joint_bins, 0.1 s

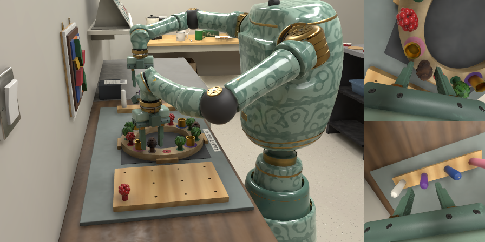R joints 105 61 -106 94 -116 95 99, 503 -374 136, 0 0 -100, -100 8 0, 48. L joints 74 25 -77 92 105 -113 28, 496 100 63, 0 0 -100, -96 -29 0, 48. Torso joints 307. Base. Camera 564 1165 557, -14 -92 -36, -99 16 0

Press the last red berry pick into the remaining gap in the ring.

128 128 128 128 128 128 128 112 137 130 128 132 139 122 133 110 128 128 128 128
